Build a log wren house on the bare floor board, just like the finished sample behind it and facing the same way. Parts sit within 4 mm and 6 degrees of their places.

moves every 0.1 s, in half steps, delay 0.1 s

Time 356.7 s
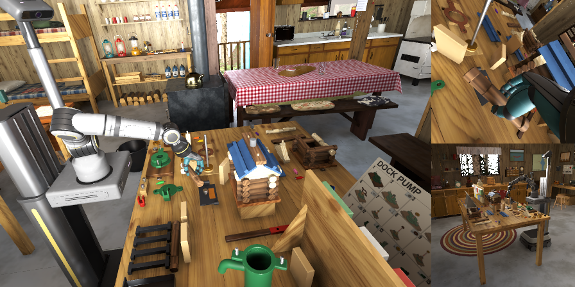C530 R461643453482598488583521551022t512521604i518555605m503556605e379568417

R449500663502452499500e528490530
R449500663502452499500e536494535
R448500661500454500500e544496538
R447502661501454502500
R447500661501454502500
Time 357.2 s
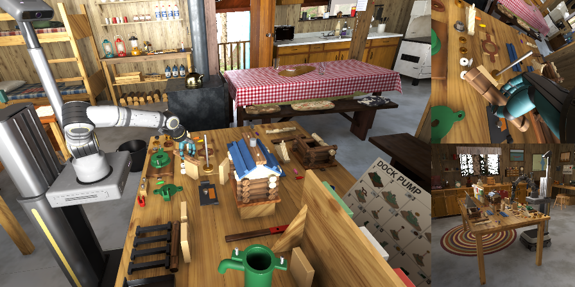C530 R450643488487598483560521577022t512521604i518555605m503556605e386566424

R447500661503454501500
R448500659502454499500
R448500659502454499500
R446500660500454500500e567522582
R446498660501454502500
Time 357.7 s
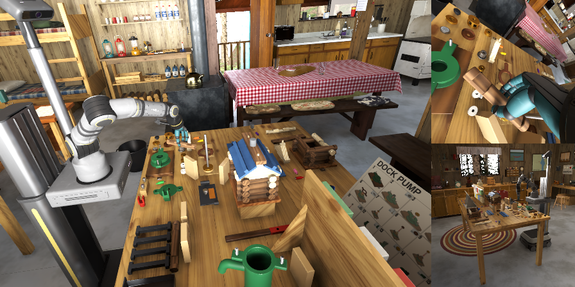C530 R440643519493598480533522592022t512521604i518555605m503556605e398567438

R446500660501454502500
R448500659502454499500
R447500657502454499500
R450500649502456499500e536548617
R453498637502458499500e528550612
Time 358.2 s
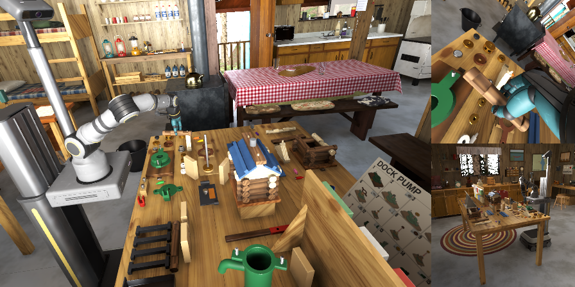C530 R431643550499598478503522598022t512521604i518555605m503556605e409575459

R459498619502464499500
R465498602502470499500
R475500574502478499500
R484500544
hold
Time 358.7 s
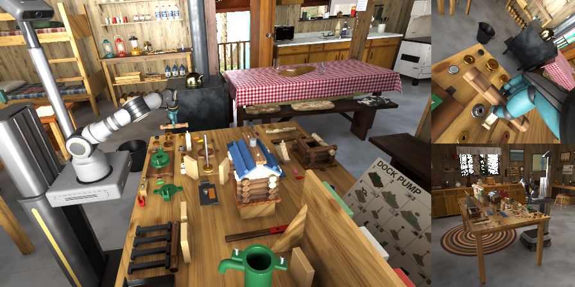C530 R425644567503598479487521597022t512521604i518555605m503556605e411582476

hold
R502498499
R502498499
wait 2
B494506500
Rt502513497m500495498 B483517500
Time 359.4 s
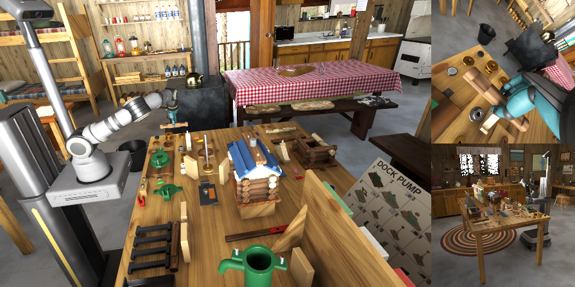C530 R425644568503598479486521597022t512521604i518555605m503556605e411582477

B471528500
B464536500
B461538500
B463536499
B470529499
